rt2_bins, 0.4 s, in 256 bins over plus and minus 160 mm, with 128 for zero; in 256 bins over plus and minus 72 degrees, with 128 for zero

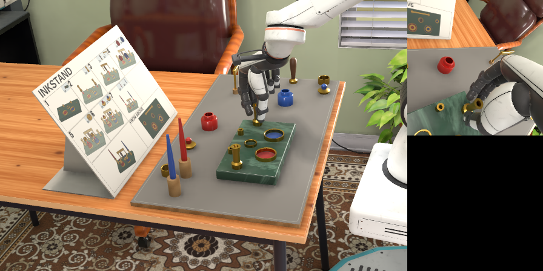R 468 -32 819, -1 1 -100, 69 -72 -1, 21, tips 22 45 177, 34 88 178, 9 88 178, -14 57 93, -30 55 85. Camera -6 1199 1513, 40 -77 -50, -91 -41 -8

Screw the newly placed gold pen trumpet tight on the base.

0 128 128 129 128 128 135 215 128 128 128 128 128 128 128 128 128 128 128 128 128 128 128
